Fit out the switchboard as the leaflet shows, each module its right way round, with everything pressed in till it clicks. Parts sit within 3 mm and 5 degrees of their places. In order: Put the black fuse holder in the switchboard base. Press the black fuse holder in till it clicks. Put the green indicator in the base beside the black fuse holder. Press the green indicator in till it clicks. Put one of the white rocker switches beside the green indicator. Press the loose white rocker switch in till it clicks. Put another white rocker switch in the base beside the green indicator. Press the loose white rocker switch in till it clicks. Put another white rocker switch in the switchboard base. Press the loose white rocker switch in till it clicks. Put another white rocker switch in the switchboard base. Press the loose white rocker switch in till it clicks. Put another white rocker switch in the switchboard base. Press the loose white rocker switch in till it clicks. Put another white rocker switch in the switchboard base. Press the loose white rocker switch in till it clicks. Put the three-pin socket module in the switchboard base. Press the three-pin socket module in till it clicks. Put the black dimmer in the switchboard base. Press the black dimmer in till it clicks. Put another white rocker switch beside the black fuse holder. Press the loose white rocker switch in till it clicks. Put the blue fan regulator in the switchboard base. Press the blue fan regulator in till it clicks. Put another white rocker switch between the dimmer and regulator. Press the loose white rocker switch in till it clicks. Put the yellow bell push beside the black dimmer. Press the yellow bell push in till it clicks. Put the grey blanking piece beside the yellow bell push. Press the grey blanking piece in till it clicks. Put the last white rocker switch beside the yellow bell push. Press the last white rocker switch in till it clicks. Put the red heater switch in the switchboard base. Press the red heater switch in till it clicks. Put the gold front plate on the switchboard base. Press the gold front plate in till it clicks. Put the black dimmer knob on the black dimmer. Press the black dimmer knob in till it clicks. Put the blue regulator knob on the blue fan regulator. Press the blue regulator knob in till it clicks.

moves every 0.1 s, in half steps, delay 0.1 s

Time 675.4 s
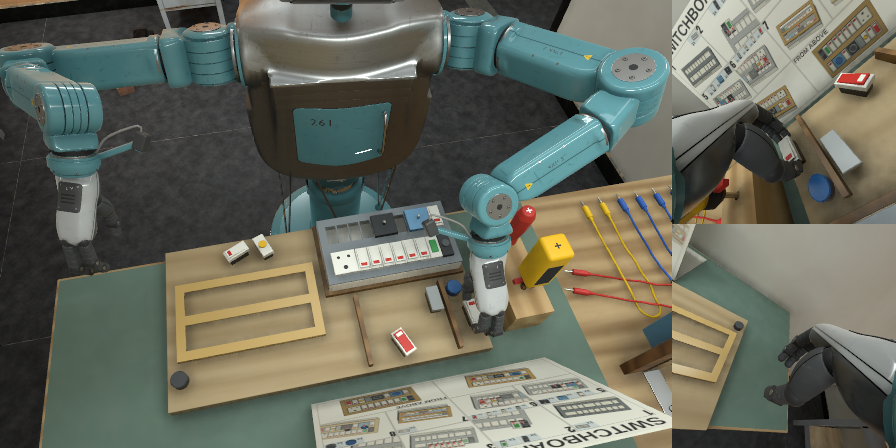C559 R410665338500600500484500401044t515517624i521576626m505576625e368644413 L560699326500600500476500597039t515480624i521427625m504426625e612631390

L495412506500512500500t503468490i500522494m500511497e510462527
L489416516500532500500t503473493i500518496m500509498e515466534
L482448526500556500500t502478495i499514497m500507498e530490540
L478478534500572500500t502483497i499511498m500506499e536512538
L476498538500578500500t501486498i499509498m500505499e534518535
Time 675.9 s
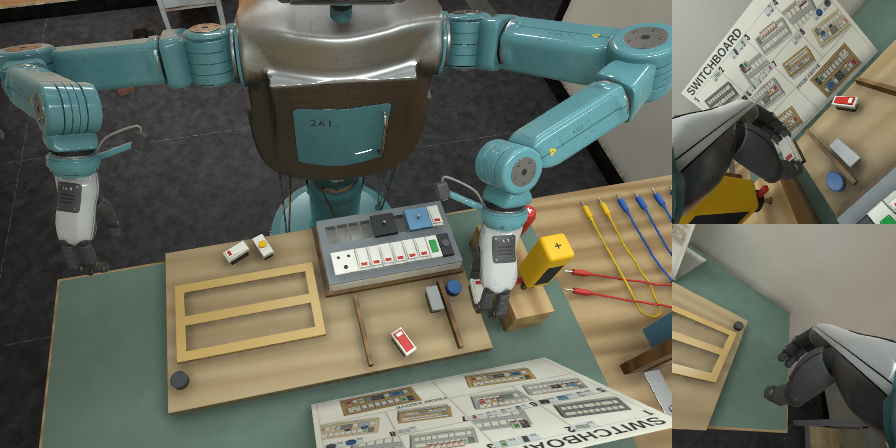C559 R410665338500600500484500401044t515517624i521576626m505576625e368644413 L558682329500600500498500600039t515481624i522427626m504426625e616624397

L475500536501580502500t501488498i500508498m500504499
L475502536501580502500
L475500536500578500500t502483497i500510498m501505499
L475502536500578500500t502477495i499514497m501507498
L475502536501578502500t502474493i499516496m500509497
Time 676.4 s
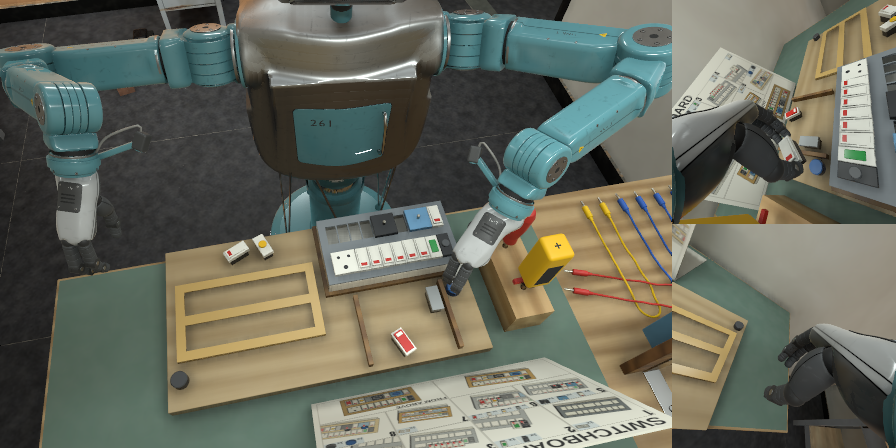C559 R410665339500600500484500401044t515517624i521576626m505576625e368645413 L551681339500600500564500577040t515481624i521427625m504426625e623630404

L476502535503578500500i499517496
L476500535502580499500e488518474
L475500536500580500500t502475494e483514470
L473500538500580500500e475510464
L474500539500578500500t502476494i500516497m501508498e470510460
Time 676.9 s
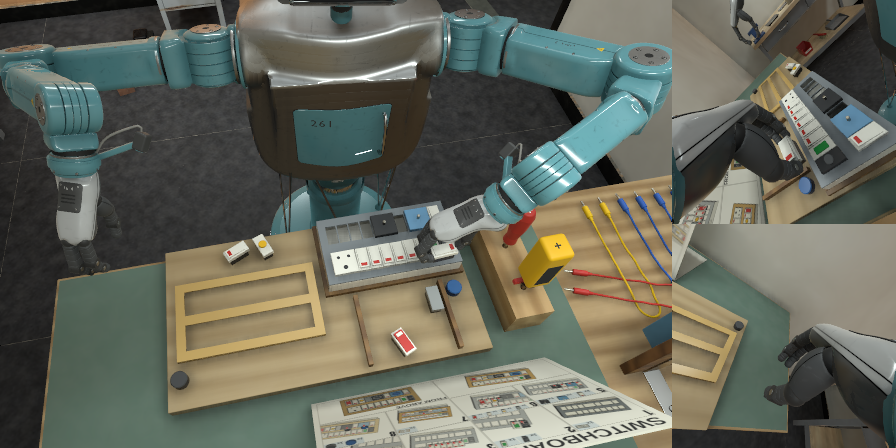C559 R410665338500600500484500401044t515517624i521576626m505576625e368645413 L545681348500600500598500517039t515481624i521427625m504426625e621636399

L475502536502578499500t502477495i500515497m501507498e464510455
L476502535502578499500t501479495i500514497e462510456
L475500536500578500500t501480495i500513497e456506455
L475500536500578500500t501481496i500512497m500506498e452504456
L475500536500578500500t501482496e446502455
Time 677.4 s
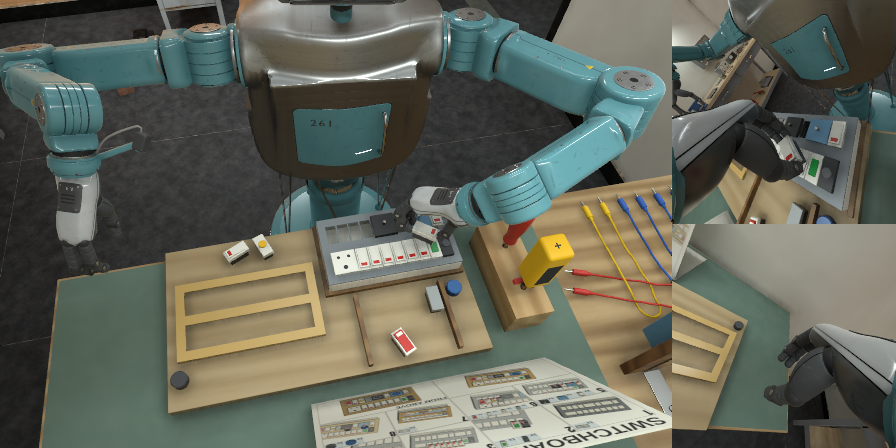C559 R410665338500600500484500401044t515517624i521576626m505576625e368645413 L539681358500600500586500449039t515481624i521427625m505426625e612638388

L475502536502578499500t501479495i499513497m500507498e442502456
L476502535502574499500t502477495i499515497m500508498e444498462
L477506532500570500500t502475494i499516497
L482516526500554500500m500509498
L491530514500532500500
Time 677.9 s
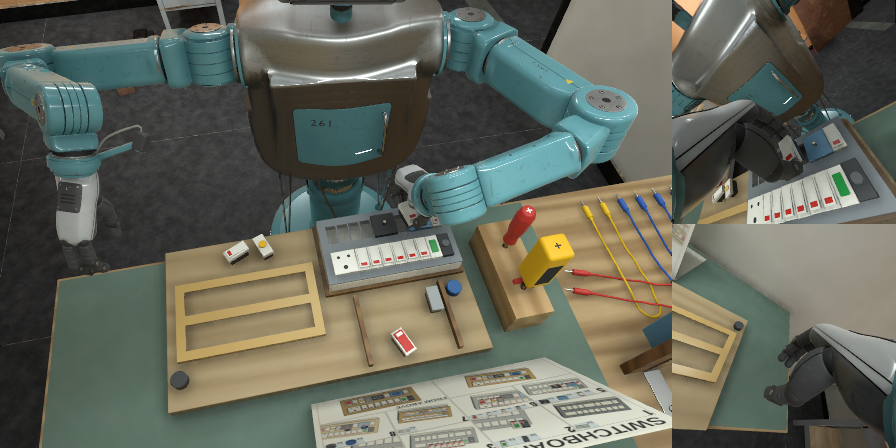C559 R410665338500600500484500401044t515517624i521576626m505576625e368645413 L532682368500600500534500406039t515481624i521427625m504426625e598638378

L498530507502514499500t502476494m500508498
L500516503t502478495i500515497
L498504501500500500500t502479495i500514497
Lt502480496i500513497m500507498
Lt502481496
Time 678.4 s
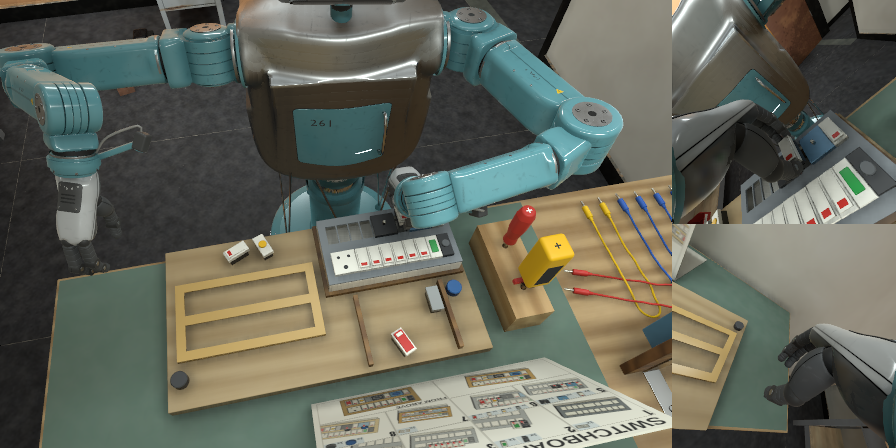C559 R410665338500600500484500401044t515517624i521576626m505576625e368645413 L531687370500600500519500402039t515481624i521427626m504426625e594641375

L502500499i499512497
L502506499500498500500
L500510497t502480496i499513497
L500514497500498500500t502478495
L500514500t502477495i500514497
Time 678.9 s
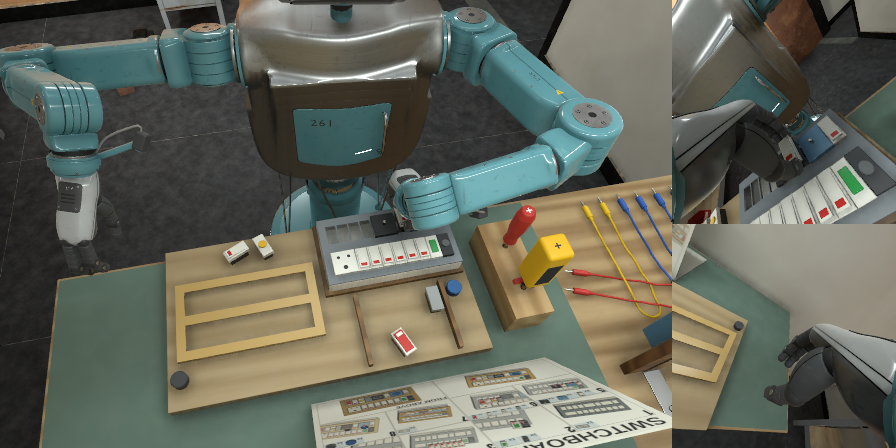C559 R410665338500600500484500401044t515517624i521576626m505576625e368645413 L531688369500600500520500402040t515481624i521427625m504426625e595642375

L500514500
L500514500m500508498
L500516500e500500500
L500516500
L500510500t501479495m500507498
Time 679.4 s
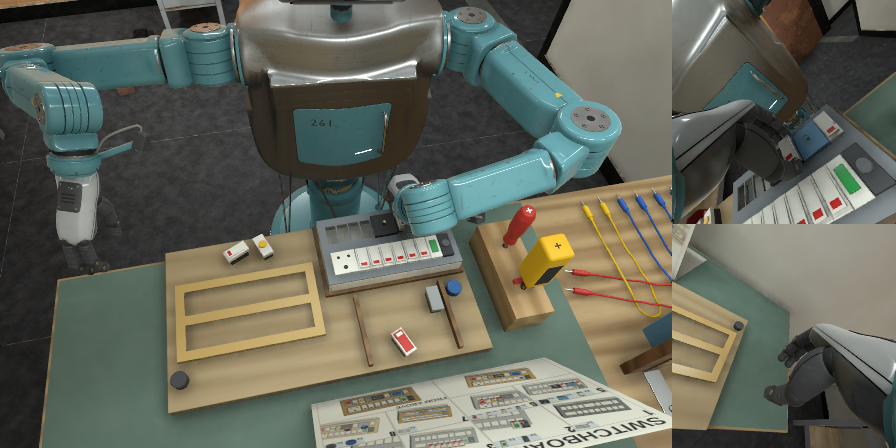C559 R410665339500600500484500401044t515517624i521576626m505576625e368645413 L531692370500600500521500402039t515481624i521427625m504426625e595644375

hold
hold
hold
Lt501484497i499510498m500506499
Lt500494499i500504499m500502499
Lt500501500i500499500m500499500
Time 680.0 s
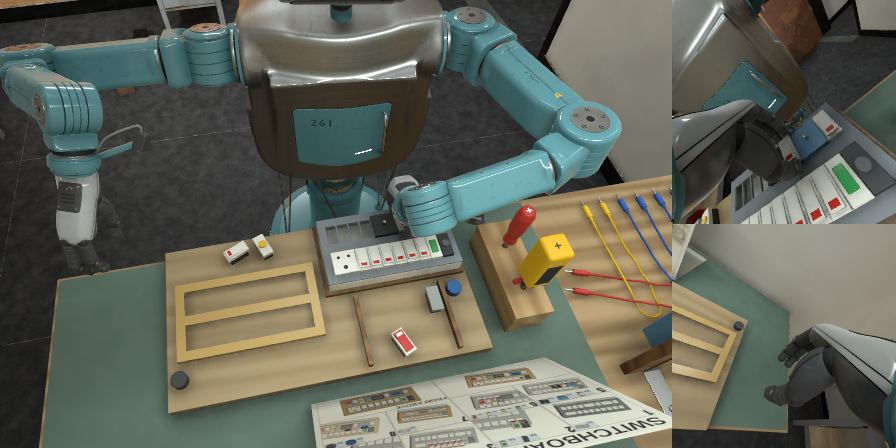C559 R410665338500600500484500401044t515517624i521576626m505576625e368645413 L531693370500600500521500402040t515481624i521426625m504426625e595644375

Lt500501500i500499500m500499500
Lt500502500i500498500m500498500
Lt500502500i500498500m500497500
Lt500503500i500496500m500496500
Lm500498500
Lm500499500
hold
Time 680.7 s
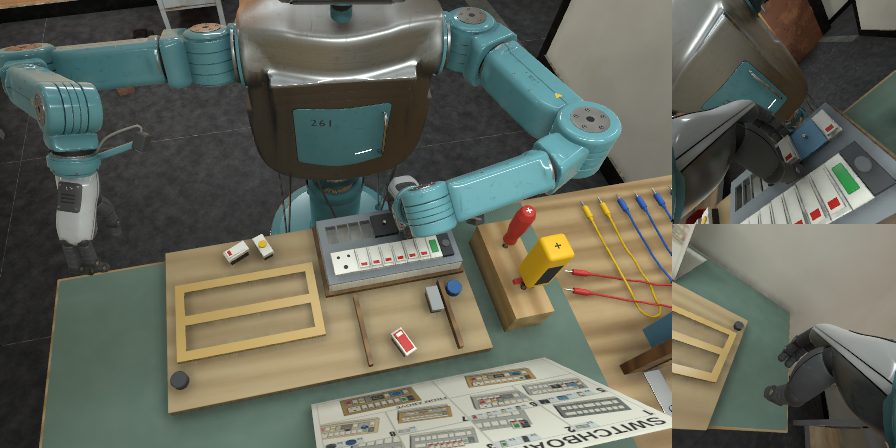C559 R410665338500600500484500401044t515517624i521576626m505576625e368645413 L531693370500600500521500402050t515486624i521421625m504421625e595644375

L500498500
L500480500
L501464502t500499500
L499468508
L496482515
L490494527
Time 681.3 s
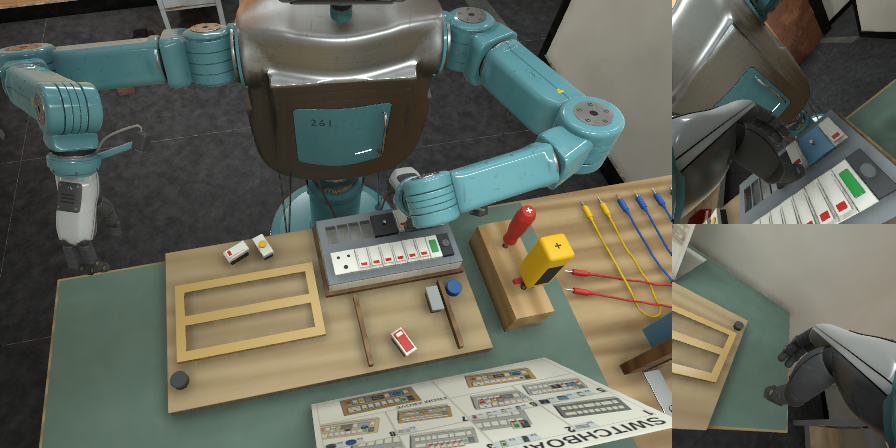C559 R410665339500600500484500401044t515517624i521576626m505576625e368645413 L531687371500600500521500402049t515485624i521421625m504421625e595642376

L489500536
L492506529
L495512516
L498514507
L500516503e500500500
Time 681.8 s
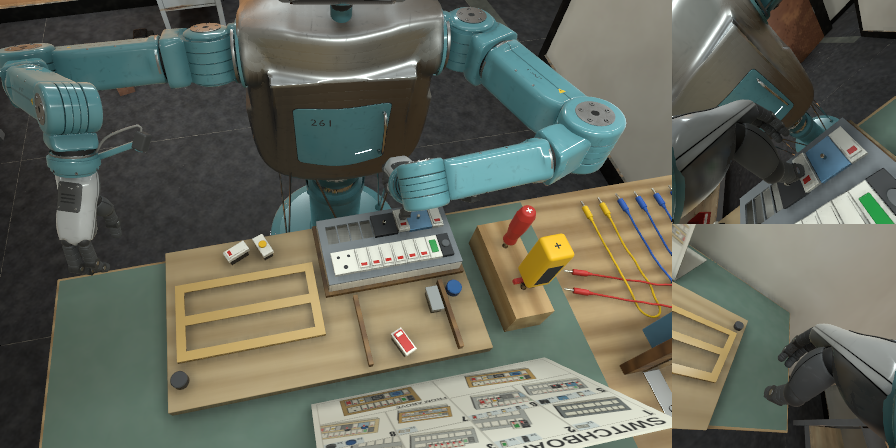C559 R410665338500600500484500401044t515517624i521576626m505576625e368645413 L529688377500600500521500402049t515485624i521421625m504421625e596642376

L500524500
L500532500
L500530500
hold
hold
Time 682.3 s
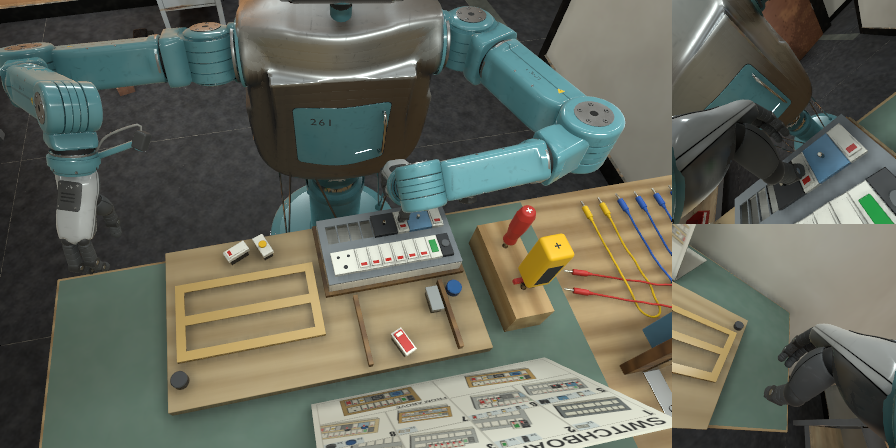C559 R410665339500600500484500401044t515517624i521576626m505576625e368644413 L529691377500600498521498402049t516485624i521421625m504421625e596642376

L499498498t499500501
L489476496506498501500t499503501i500498500m500497500
L455464486506492501500
L416468478503486500500t500502500e430478473
L387484470501482502500e409484469
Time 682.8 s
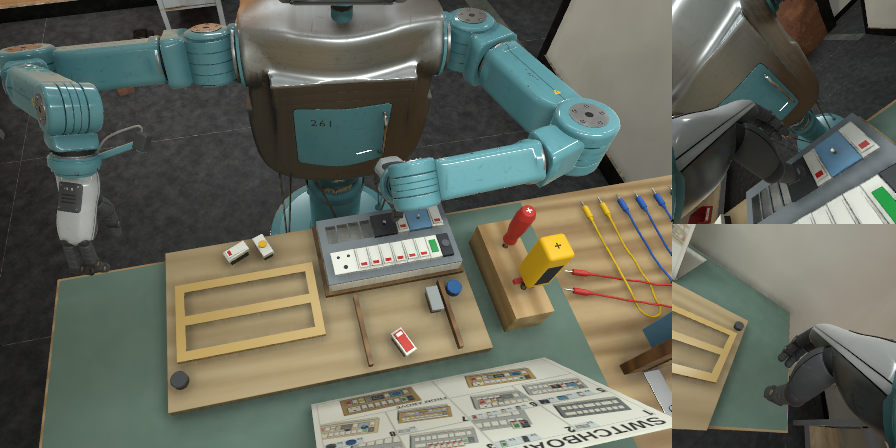C559 R410665339500600500484500401044t515517624i521576626m505576625e368645413 L523686375501600500525500403053t515487625i521419625m504419625e592641374

L378496464500478500500e398492471
L375502464500478500500e393498478
L374502465498478501500e389500486
L371502465497478502500e382502493
L374502465498478501500e384502505
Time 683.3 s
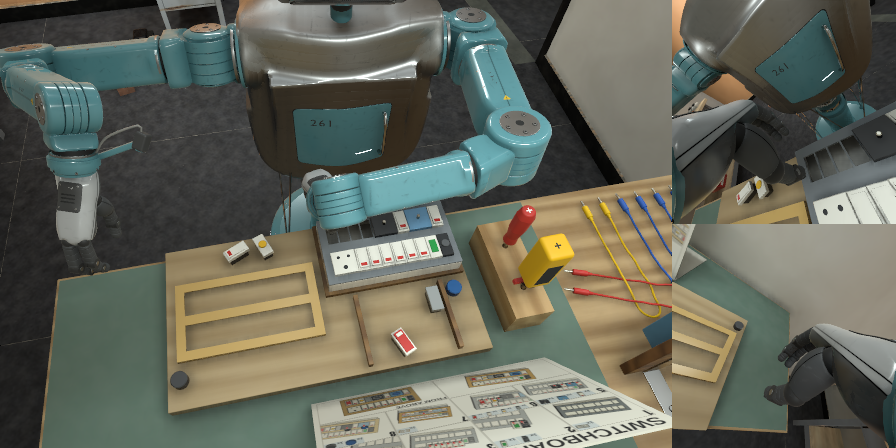C559 R410665338500600500484500401044t515517624i521576626m505576625e368645413 L491685367501600501542500409054t515488625i521419625m504418625e565639368

L382506466498480501500e385506514
L396512471498482501500e396512521
L431526482497488502500
L466534491497494502500
L490524493
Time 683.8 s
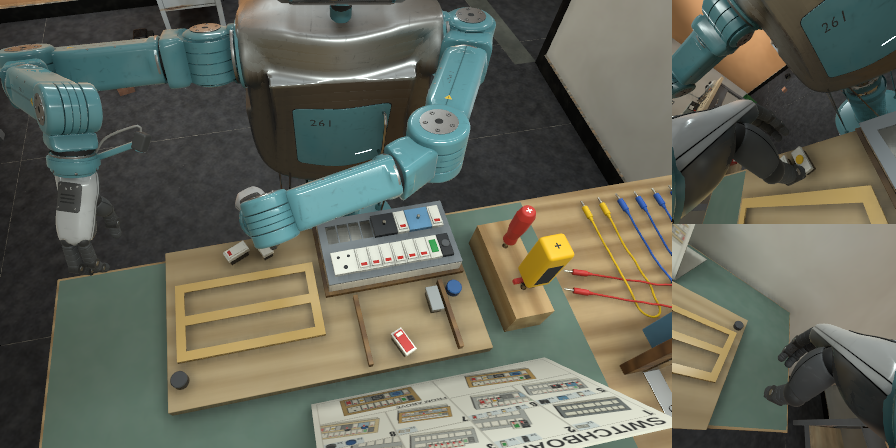C559 R410665339500600500484500401044t515517624i521576626m505576625e368645413 L466689360500600501555500416054t515488625i521419625m504418625e538642371

L498510497
L500502500500498500500
L500500500
hold
hold
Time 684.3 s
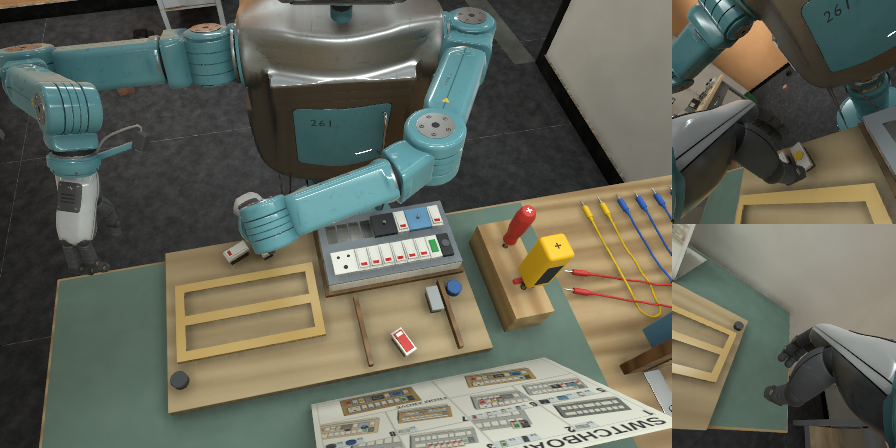C559 R410665338500600500484500401044t515517624i521576626m505576625e368645413 L465691360500600500556500417054t515488625i521419625m504418625e537643371

L500516500
L500534500e500528497
L500540500e500534497
L500536500t500497500i500503500m500503500
L500524500t500495500i500505500m500505500
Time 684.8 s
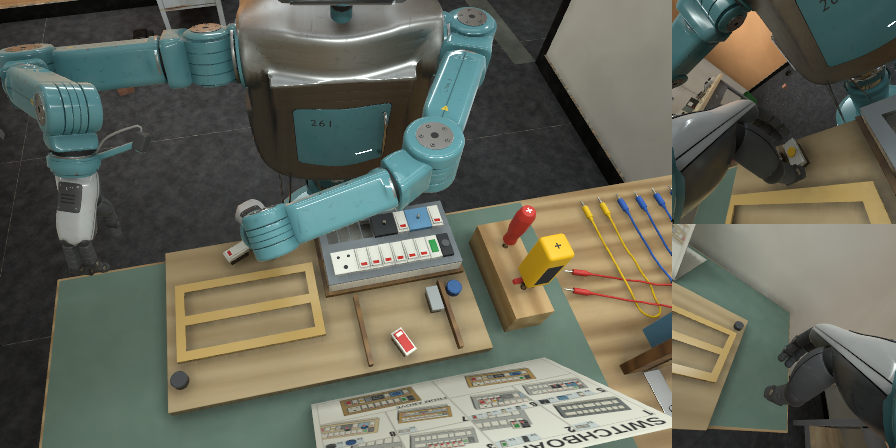C559 R410665338500600500484500401044t515517624i521576626m505576625e368645413 L465697360500600500556500417054t515488625i521419625m504418625e537648371

L500512500t500495500i500505500
L500504500t500495500i500505500m500505500
Lt500496500i500505500m500505500
Lt500496500
Lt501484497i500510498m500504499
Lt503467490i499520495m500509497
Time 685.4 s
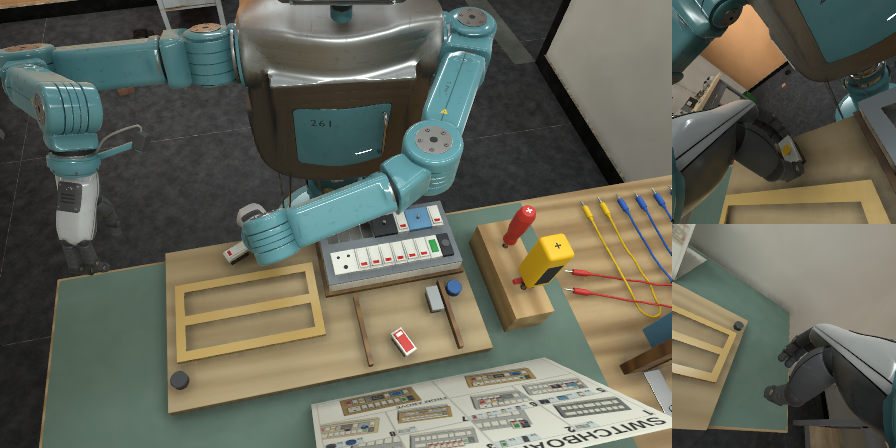C559 R410665339500600500484500401044t515517624i521576626m505576625e368645413 L465700360500600500556500417042t515483625i521426626m504426625e537650371

L500488500t504460485i499525492m501512496
L500468500t504465488i499523493m501511496
L503440500500498500500t503467489m501513496
L506416501500492500500t502471492i500521495m500511497
L516420501500472500500t502476494i500517496m500509498e546446491
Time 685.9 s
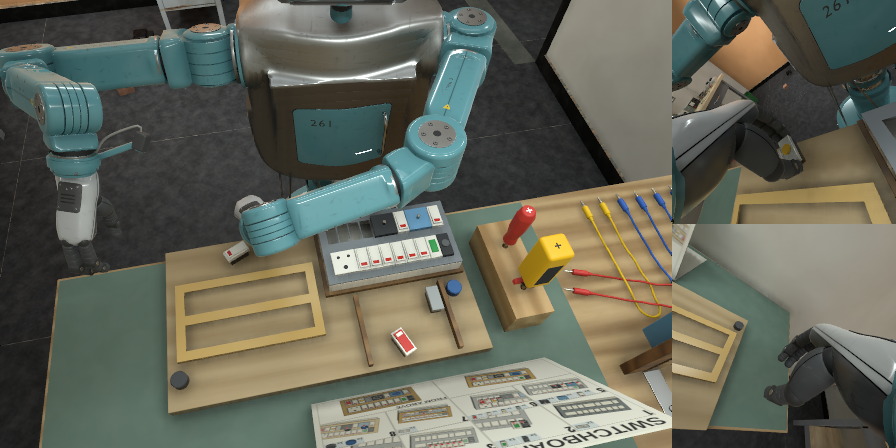C559 R410665338500600500484500401044t515517624i521576626m505576625e368645413 L465691360500600500557500418039t515480624i521426625m504426625e537647371

L527446502500448500500t501481495i500514497m500507498
L538474504500432500500t501485497i499511498m500506499
L542492506501426502500t501488498i499509498m500505499
L542498506501424502500t501487498e606452508
L542500506501424502500t501483497i500511498m500506499
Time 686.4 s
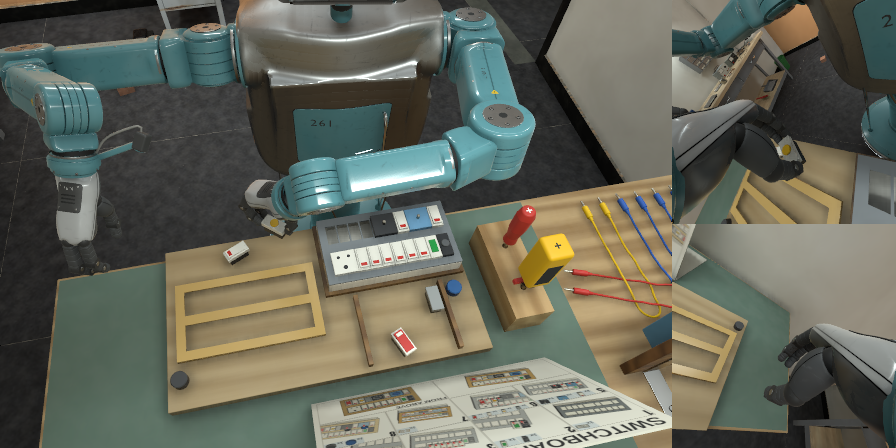C559 R410665338500600500484500401044t515517624i521576626m505576625e368645413 L473681361500600500590500457040t515482624i521427625m504426625e559636368

L540500507500426500500t502478495i500513497m500507498
L539500506501426502500t502475494i500515497m500508498
L539498506501424502500e531394554
L540498507503424500500t502476495i499515497e502380569
L539498506502426499500t502477495
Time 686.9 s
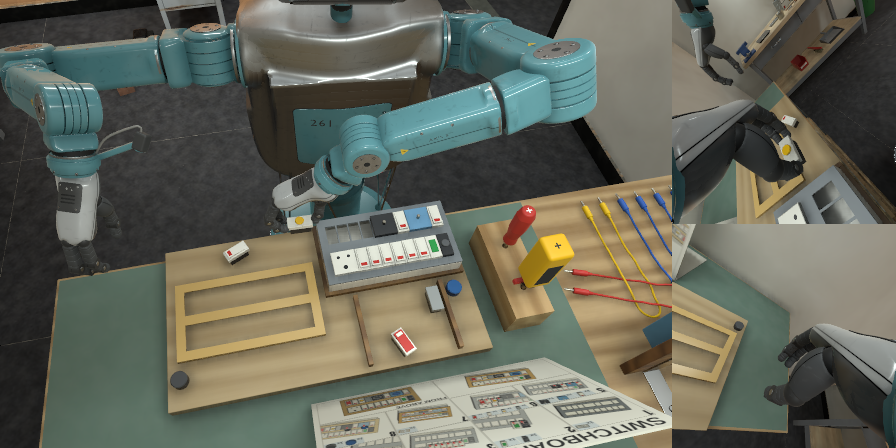C559 R410665338500600500484500401044t515517624i521576626m505576625e368645413 L484681362500600499597500523039t515481624i522427625m504426625e575615377

L538500504500428500500e465400576
L538500504500430500500t502480495i499513497m500507498e478440551
L538500507501428502500t502481496e500484517
L538500504500424500500i500512497m500506498e512508493
L540500503500422500500e510522480
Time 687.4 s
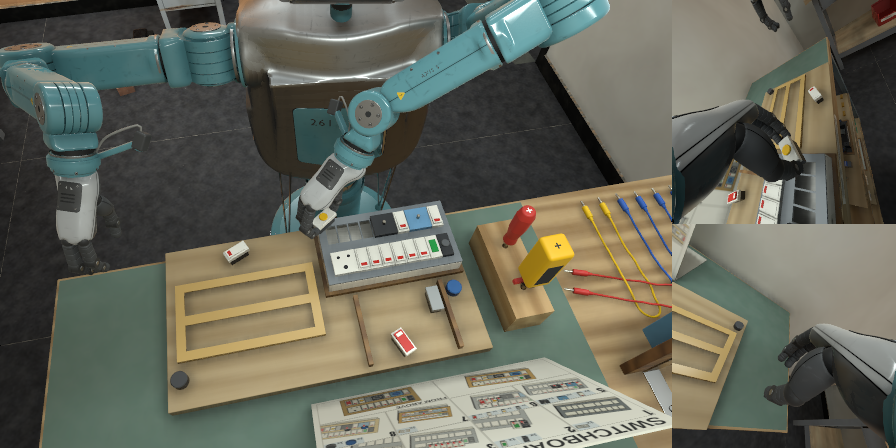C559 R410665339500600500484500401044t515517624i521576626m505576625e368644413 L494681363500600500564500577040t515481624i521427625m504426625e572595392

L539500506500424500500e504526475
L539500506500424500500t501479495i499514497m501507498e490522477
L539502506500426500500t501477495i499515497
L535506506502432499500m500508498
L528514504502446499500
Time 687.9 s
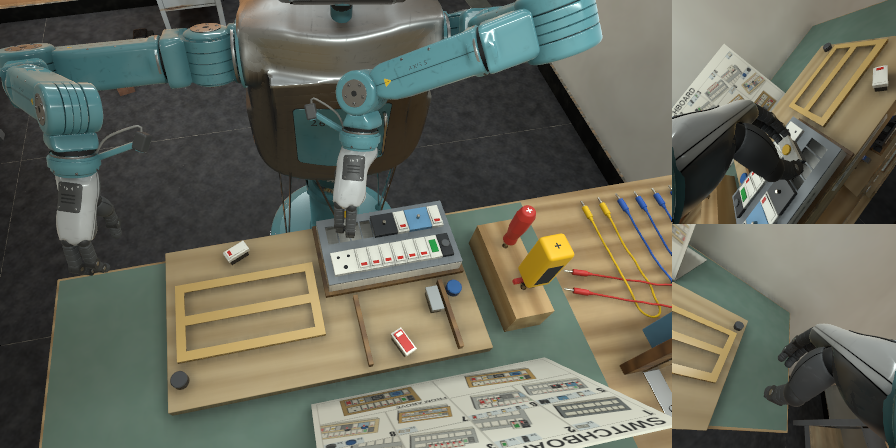C559 R410665338500600500484500401044t515517624i521576626m505576625e368645413 L505681364499600500502500600039t515481624i521427625m504426625e571599387

L517526502500466497500
L508532501499484498500
Lt502479495i500514497m501507498
L501506502
hold
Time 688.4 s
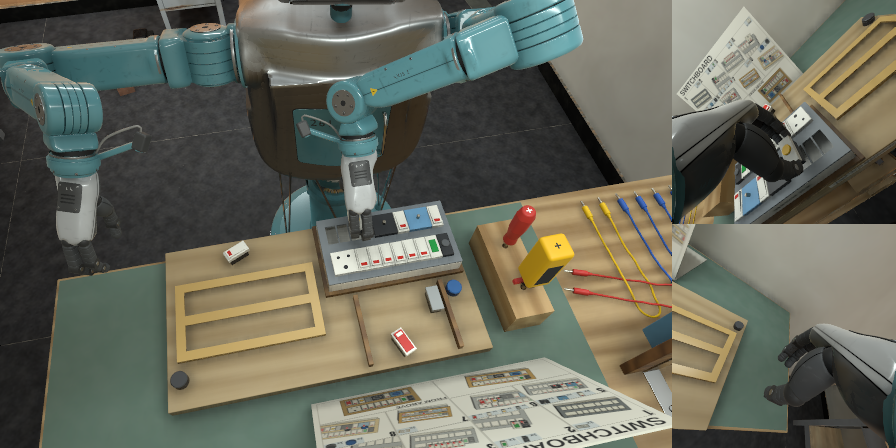C559 R410665338500600500484500401044t515517624i521576626m505576625e368645413 L508686365500600499480501598040t515481624i521427625m504426625e565600386

hold
L500506500502498499500
L500512500
L500516500500498500500
L500514500
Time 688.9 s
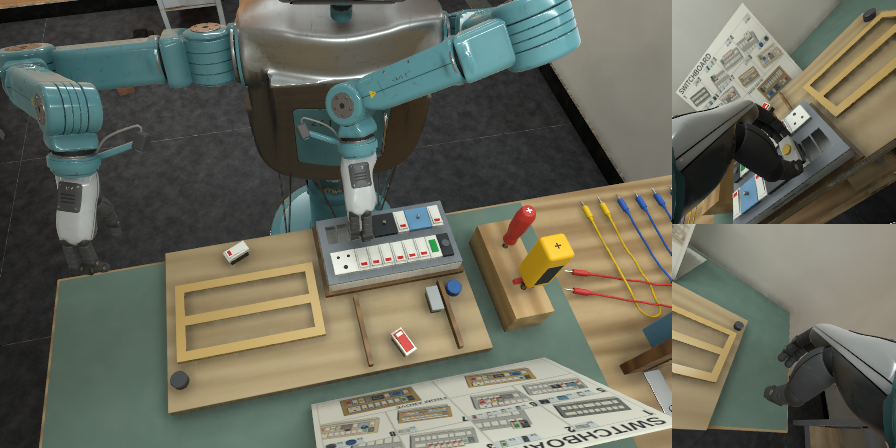C559 R410665338500600500484500401044t515517624i521576626m505576625e368645413 L508688365501600500479500598040t515481624i522427625m505426625e564601386

L500514500
L500514500
L500516500
L500516500
L500512500
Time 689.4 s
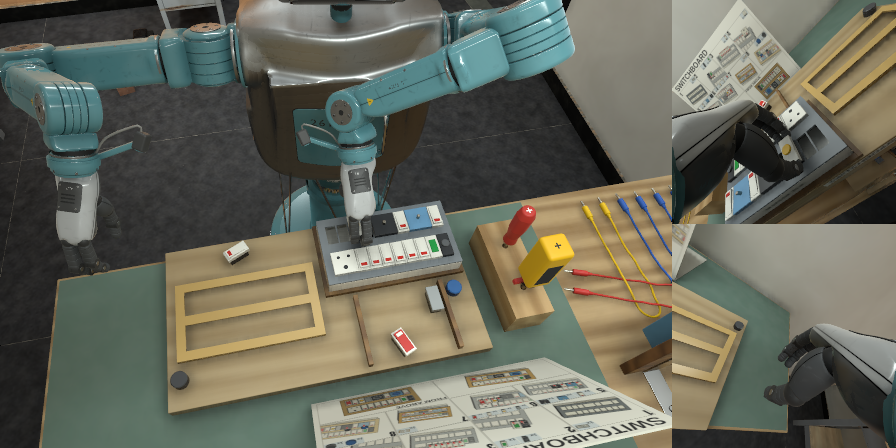C559 R410665339500600500484500401044t515517624i521576626m505576625e368645413 L508692365500600500479500598039t515481624i522427625m505426625e563602384

Lt503478495
hold
hold
Lt501488498i499508499m500504499
Lt499500500i500501500m500501500
Lt500501500i500499500m500499500
